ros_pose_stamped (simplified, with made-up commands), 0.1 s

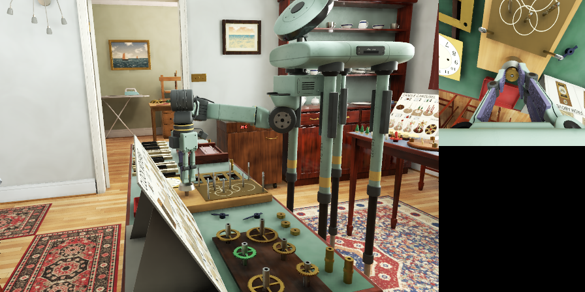R 669 218 98, 0 0 -100, -35 94 0, 23. Base. Camera 805 1211 415, -24 -95 -22, -97 25 -2
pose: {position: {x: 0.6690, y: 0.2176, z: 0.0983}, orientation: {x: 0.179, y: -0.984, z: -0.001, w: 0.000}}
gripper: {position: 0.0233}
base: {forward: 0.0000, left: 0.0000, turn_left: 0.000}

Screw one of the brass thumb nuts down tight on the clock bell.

pose: {position: {x: 0.6690, y: 0.2177, z: 0.0984}, orientation: {x: 0.179, y: -0.984, z: -0.001, w: 0.000}}
gripper: {position: 0.0098}
base: {forward: -0.0001, left: 0.0000, turn_left: 0.000}
